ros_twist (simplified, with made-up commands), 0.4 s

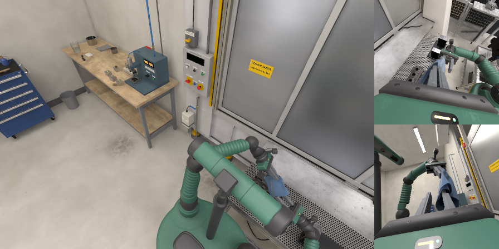R 414 -176 399, 1 88 47, 100 -1 0, 30. L 446 -109 482, 15 -69 -71, -98 -20 0, 3. Base. Camera -260 -112 1442, 50 48 -72, 69 -72 -1

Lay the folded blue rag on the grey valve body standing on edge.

right_twist: {linear: {x: 0.010, y: -0.032, z: 0.007}, angular: {x: -0.20, y: 0.02, z: 0.00}}
right_gripper: {position: 0.030}
left_twist: {linear: {x: -0.001, y: 0.000, z: -0.029}, angular: {x: -0.35, y: -0.05, z: -0.08}}
left_gripper: {position: 0.000}
cmd_vel: {linear: {x: 0.000, y: 0.000}, angular: {z: 0.000}}
